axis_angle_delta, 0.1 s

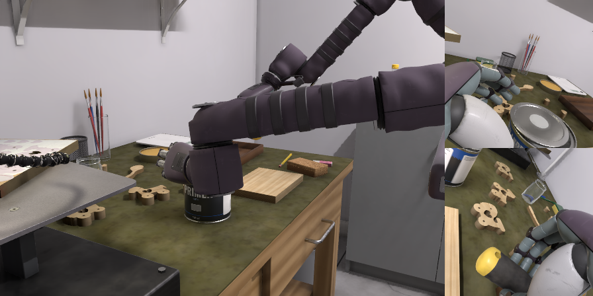R 676 96 128, 11 7 -99, 56 82 12, 26, tips 14 21 140, 21 61 140, 4 62 140, -12 60 136, -27 59 121. L 596 475 132, 19 -85 -49, -97 -7 -25, 114, tips 15 25 137, 21 -110 141, 4 -110 141, -13 -110 136, -28 -111 118. Camera 140 1182 391, 49 -84 -25, -86 -50 0

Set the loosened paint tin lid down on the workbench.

right position: 5.4 -2.8 -0.7; rotation: -0.01 0.01 -1.00 12.7; gripper: 1.1; thumb: 0.1 3.7 -1.2; index: -0.2 -2.0 -0.8; middle: 0.1 -1.0 -0.4; ring: 0.1 -0.7 -0.3; little: 0.0 0.0 0.0
left position: 0.1 0.2 1.9; rotation: 0.77 -0.21 -0.61 12.5; thumb: 0.0 0.0 0.0; index: 0.0 -0.1 0.0; middle: 0.0 0.0 0.0; ring: 0.0 0.0 0.0; little: 0.0 -0.1 0.0
